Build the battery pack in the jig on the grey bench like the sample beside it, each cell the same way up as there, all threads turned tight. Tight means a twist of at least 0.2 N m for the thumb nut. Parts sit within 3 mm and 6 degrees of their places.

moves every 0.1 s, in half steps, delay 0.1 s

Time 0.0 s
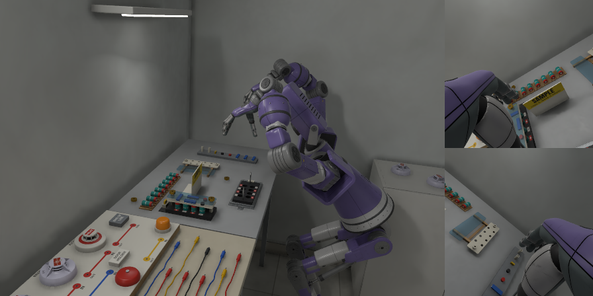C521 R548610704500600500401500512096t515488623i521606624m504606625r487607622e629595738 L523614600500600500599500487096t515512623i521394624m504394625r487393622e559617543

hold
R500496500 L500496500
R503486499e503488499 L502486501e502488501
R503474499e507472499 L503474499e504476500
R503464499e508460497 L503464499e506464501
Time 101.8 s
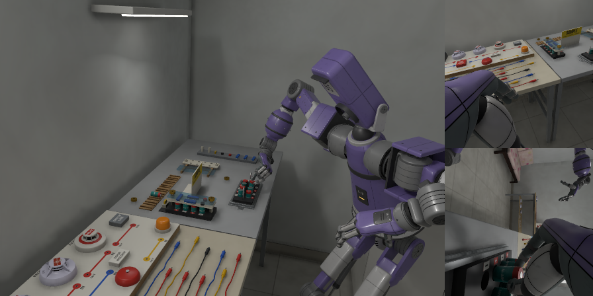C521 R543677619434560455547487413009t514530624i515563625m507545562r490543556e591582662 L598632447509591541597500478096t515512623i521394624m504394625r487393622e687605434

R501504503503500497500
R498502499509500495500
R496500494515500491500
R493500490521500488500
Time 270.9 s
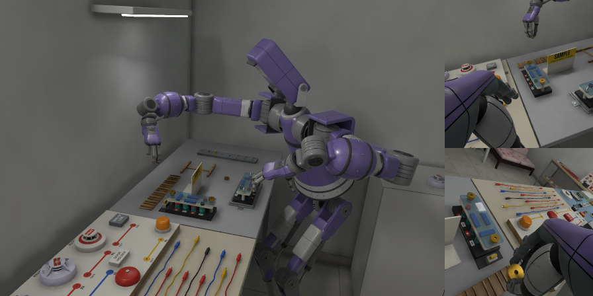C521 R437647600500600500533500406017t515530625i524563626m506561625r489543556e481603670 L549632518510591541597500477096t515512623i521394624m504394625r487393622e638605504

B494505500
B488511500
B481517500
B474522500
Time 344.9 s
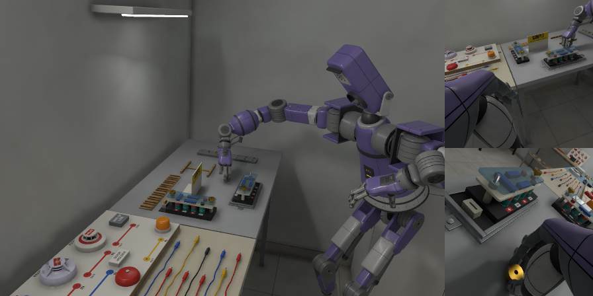C521 R513688653500600500504500400018t514530624i524563626m507561625r490540563e574613693 L622632499510591541597500476096t515512623i521394624m504394625r487393622e711605485

R505464494500492500500m499496498r500500497
R514446489500480500500r500501497
R530434476500458500500t502510497
R546434466500440500500t502511497r500501498e492478494
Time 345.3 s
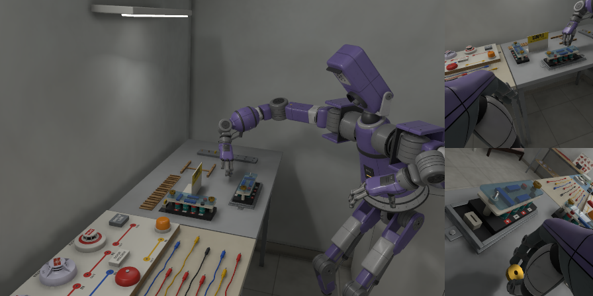C521 R515680652500600500514501401017t514529624i524563625m506561625r490541559e575611694 L622632499510591541597500476096t515512623i521394624m504394625r487393622e711605485

R553442460501428498500t502512496i498493498m500496498r500501498e487480485
R556452459499424497500t502512497e479480478
R556462459499422497500r500501499e480486476
R554470458499424497500r500501499e477488472
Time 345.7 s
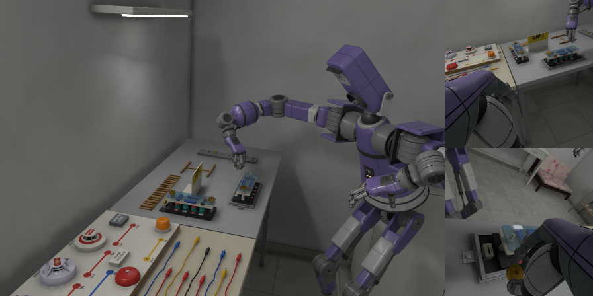C521 R526668643499600500562500421017t514530624i523563625m506561624r490542557e573607692 L622632499510591541597500476096t515512623i521394624m504394625r487393622e711605485

R553478460501428498500
R550482461501432498500
R540494470500444500500
R530506478498460499500
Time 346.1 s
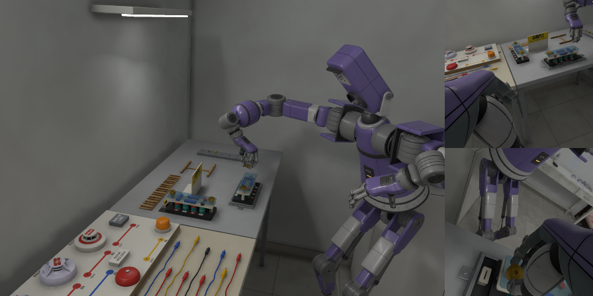C521 R537664635499600500593501463017t514530624i523563625m506560624r490543556e569605687 L622632499510591541597500476096t515512623i521394624m504394625r487393622e711605485

R516514490499478497500
R506516496
R500512500
hold
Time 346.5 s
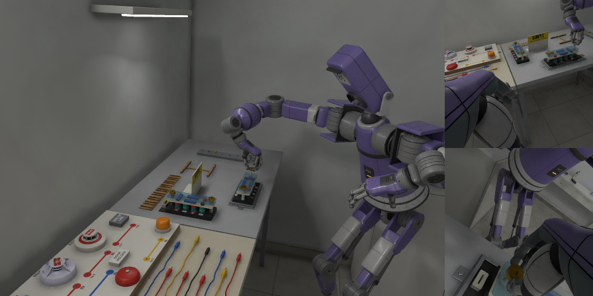C521 R540666633500600500597500476017t515530624i523563625m506560624r490543556e567606684 L622632499510591541597500476096t515512623i521394624m504394625r487393622e711605485

hold
hold
R500500500503500499500
R498502499506500496500
R499502497507500494500
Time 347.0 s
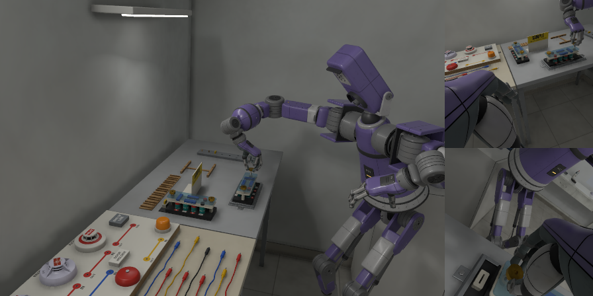C521 R540667633501600501597499476017t515530624i523563625m506560624r490543556e567606684 L622632499510591541597500476096t515512623i521394624m504394625r487393622e711605485

R499504497
R500504500
R500504500
R500504500
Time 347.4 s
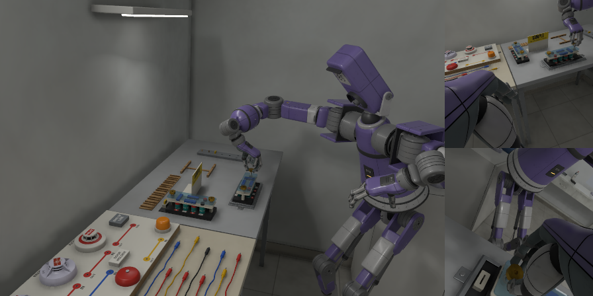C521 R540667633503600504597498476017t515530624i523563625m506560624r490543556e565606682 L622632499510591541597500476096t515512623i521394624m504394625r487393622e711605485

R500506500
R500506500
R500504500
R500504500
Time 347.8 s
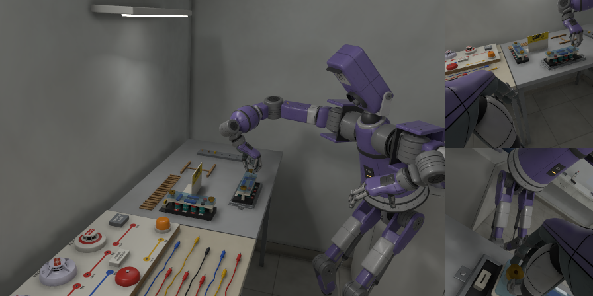C521 R540669633503600504597498476017t515530624i523563625m506560624r490543556e565606682 L622632499510591541597500476096t515512623i521394624m504394625r487393622e711605485

R500506500
R500506500
R500504500
Rt501512497i499492498m500497500r500501500
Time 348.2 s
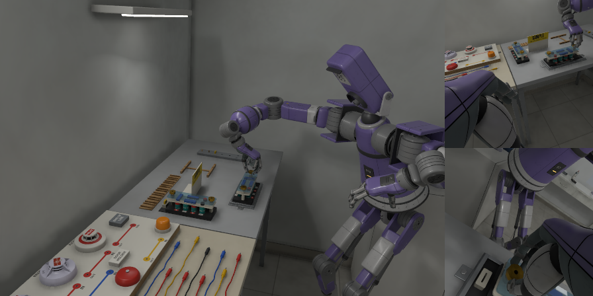C521 R540670633503600504597498476017t514530624i524563625m506561625r490543556e565607682 L622632499510591541597500476096t515512623i521394624m504394625r487393622e711605485

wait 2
R500502500500544500500e520494529
R499502502500588500500
R501500503500606500500
R501502503500608500500
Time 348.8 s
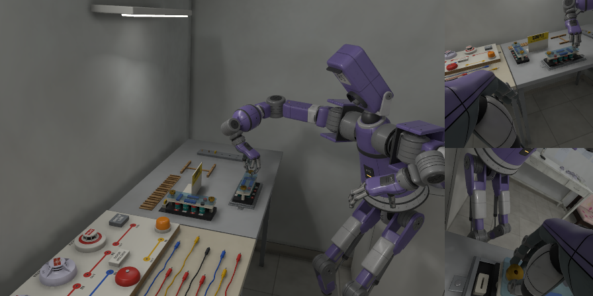C521 R540670633504600502579498439017t513530624i524562625m506561625r490544556e569606687 L622632499510591541597500476096t515512623i521394624m504394625r487393622e711605485

R502502501499606502500
R502502501499606502500t504512497m500496498
R504502502499608502500
R504502502500606500500
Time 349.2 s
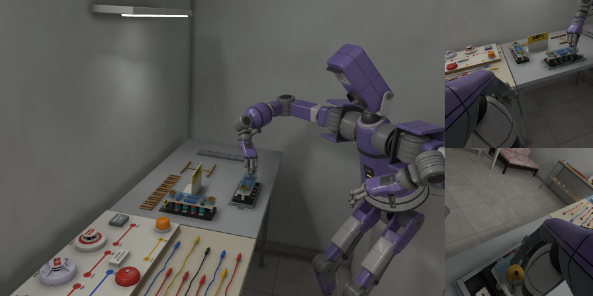C521 R540670633504600499513499401017t512530624i524562625m506561625r490544556e584608703 L622632499510591541597500476096t515512623i521394624m504394625r487393622e711605485

R504502500498594499500
R504502500499588502500e554508526
R504502500500582500500
R505502498500580500500t506512497
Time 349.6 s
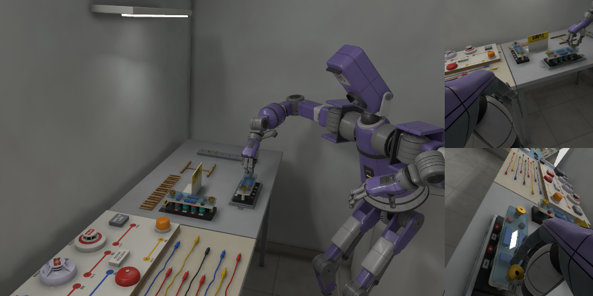C521 R540670634502600497447498415017t512530624i524562625m506561625r490544556e597609711 L622632499510591541597500476096t515512623i521394624m504394625r487393622e711605485

R503504497500580500500
R503504497502582501500
R504502495502588501500
R504502495501596503500
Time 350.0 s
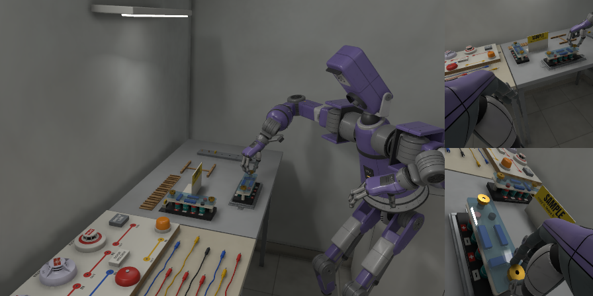C521 R540670634501600496409499459017t512530624i524562625m506562625r490544556e599609712 L622632499510591541597500476096t515512623i521394624m504394625r487393622e711606485

R502502495501602503500e415496451
R502502495502604501500t507511497i498492497m500494498e396490429
R501502494502608501500
R500500496502610501500e399492402
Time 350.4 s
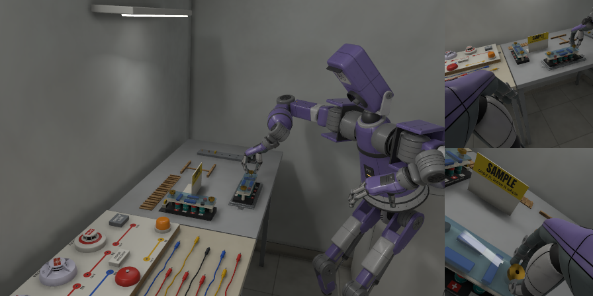C521 R540670634497600496405499531017t513530624i523563625m506562625r490544556e584608703 L622632499510591541597500476096t515512623i521394624m504394625r487393622e711604485

R501500494502606501500
R501500494504570502500
R500500496504530500500
hold
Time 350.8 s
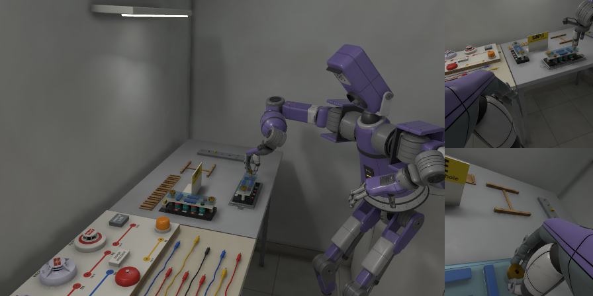C521 R541670633495600499441498581017t514531624i523564625m506562625r490544556e568608686 L622632499510591541597500476096t515512623i521394624m504394625r487393622e711605485

R498500495500500500500
hold
R500500500500500500500
hold
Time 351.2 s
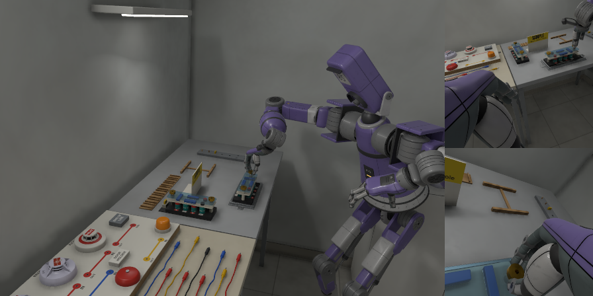C521 R541670633495600499442498581017t515531624i523564625m506561625r490544556e568608685 L622632499510591541597500476096t515512623i521394624m504394625r487393622e711605485

hold
R499500497
R500500500500500500500
Rt502511497i499490497
hold
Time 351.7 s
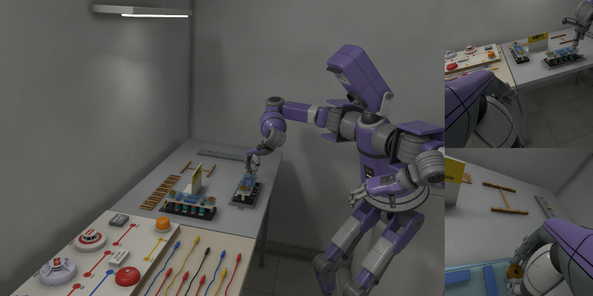C521 R541670634495600499442498581017t516530624i523564625m506561625r490544556e568608686 L622632499510591541597500476096t515512623i521394624m504394625r487393622e711605485

hold
hold
R497500497503498497500t501506499i499494499m500498499
R496498494505498494500t500501500i500499500m500499500
R496498494502498495500t500499500i500501500m500501500
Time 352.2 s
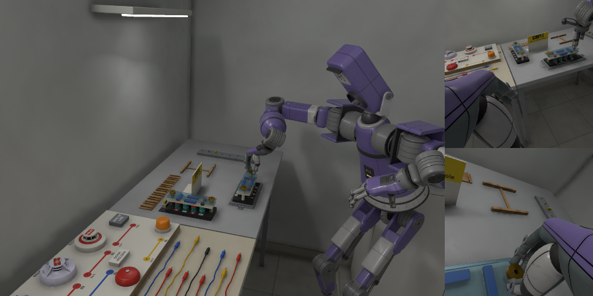C521 R541670634497600501441498581018t515530624i523564626m506561625r490544556e568608685 L622632499510591541597500476096t515512623i521394624m504394625r487393622e711605485

R497498497501490498500t500498500i500501500m500501500
R499498497500456500500t501498500i500502500m500502500
R498498499500420500500t501497500i500502500m500502500
R500500500498402499500t500495500i500505499m500508499r500498503
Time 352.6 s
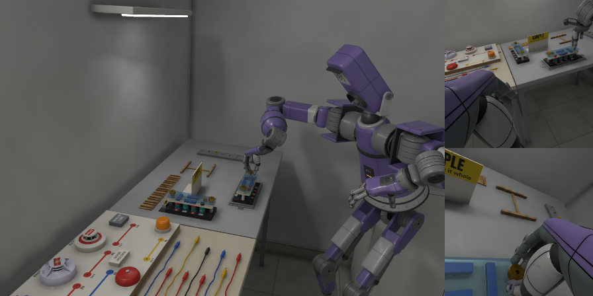C521 R540670633499600501425498567023t515528624i524566626m506564626r490544556e569608687 L622632499510591541597500476096t515512623i521394624m504394625r487393622e711605485

R502500501498394499500m501508499r500499505
R501500503500394500500i500503500m501506499r500499505
R501500503500392500500m501501500r500499506
R501500503498398499500m500499500
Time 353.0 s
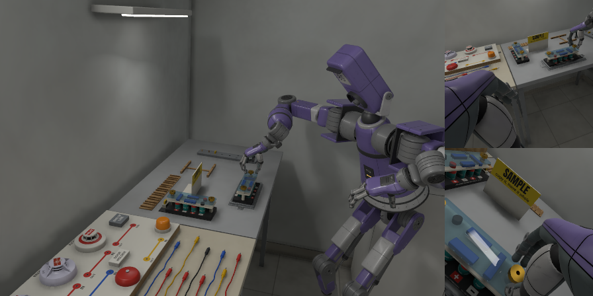C521 R540670633498600501400498495033t515523624i524571625m506572625r490542561e586609704 L622632499510591541597500476096t515512623i521394624m504394625r487393622e711605485

R500500504498406499500r500498504
R498500504498412499500r500499502e542504519
R499500502498418499500
R497500501498418499500
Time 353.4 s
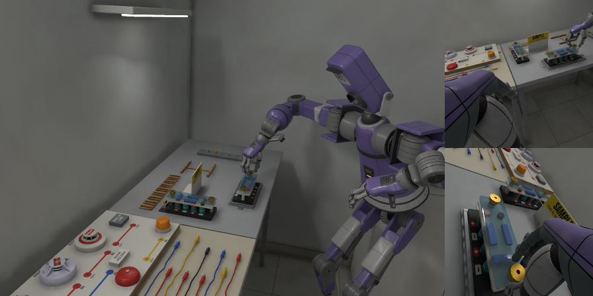C521 R541670634499600500425499434033t515523624i524571626m506571625r490540565e599609712 L622632499510591541597500476096t515512623i521394624m504394625r487393622e711605485

R497500501498418499500
R498500499498418499500
R500500500498412499500
R500500500498402499500
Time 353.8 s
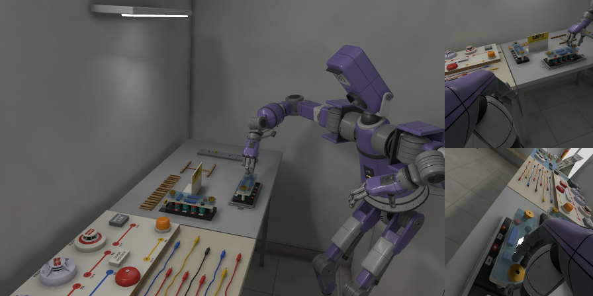C521 R540670634500600499475499403033t515523624i524571626m506571625r490540566e596609711 L622632499510591541597500476096t515512623i521394624m504394625r487393622e711605485

R500500500498394499500e427492454
R498500499500394500500
R498498499500394500500e419490433
R501500498501392498500
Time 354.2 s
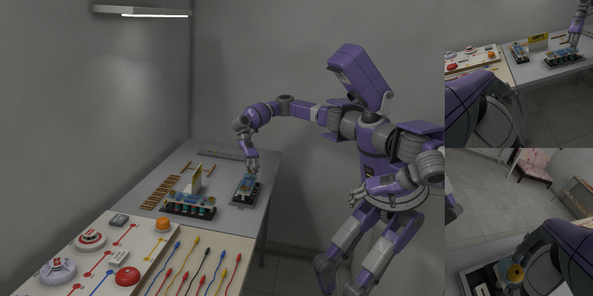C521 R540670634501600498548498412033t515523624i524571626m506571625r490540566e582608701 L622632499510591541597500476096t515512623i521394624m504394625r487393622e711604485

R500498500500392500500
R500502500502390501500e440492425
R500502500502394501500
R500502500503396499500
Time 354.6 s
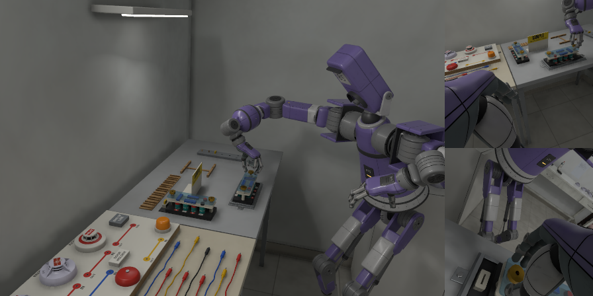C521 R540669634502600498596498472033t515523624i524571626m506571625r490540566e568607686 L622632499510591541597500476096t515512623i521394624m504394625r487393622e711605485

R500504500503426499500
R500502500502468501500
hold
hold
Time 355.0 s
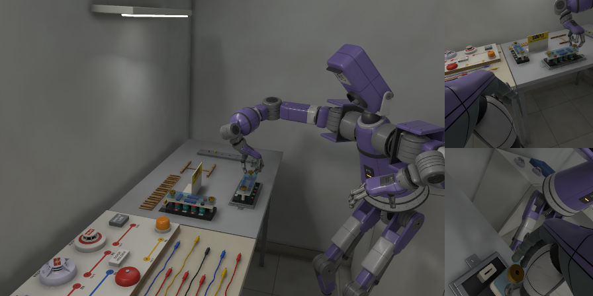C521 R540670633502600500599498515033t515523624i524571626m506571625r490540566e563607677 L622632499510591541597500476096t515512623i521394624m504394625r487393622e711605485

R500500500502502501500t500501500i500498500m500499500
R500500500502504501500t500504500i500494500m500496500
Rm500496500
R500500500500504500500t500504500i500494500m500496500
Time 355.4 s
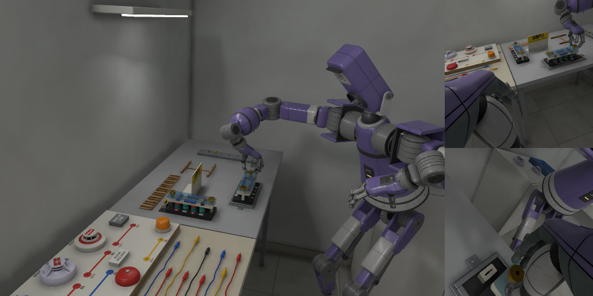C521 R540670634502600500599498513028t515525624i524567626m506569625r490540566e563607678 L622632499510591541597500476096t515512623i521394624m504394625r487393622e711605485

Rt500504500i500494500m500496500
R500500500500510500500i500494500m500496500
R500500500500542500500t500504500i500499499m500495500e511498520
R499502502500578500500t500499500i500500499m500495500
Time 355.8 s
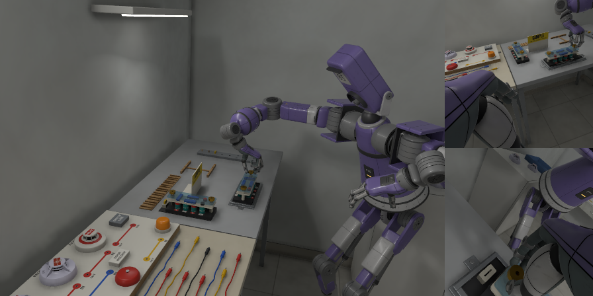C521 R540670633502600500600498506020t515528624i524562626m506564625r490540566e563607678 L622632499510591541597500476096t515512623i521394624m504394625r487393622e711605485

R499500502500600500500t501504499i499495499m500500499
R500500500500606500500t501508498i499492499m500498499r500500498e550502569
R500500500499610502500t502513497i499491498m500496498r500500497
R500500500499610502500i499493498m500495498
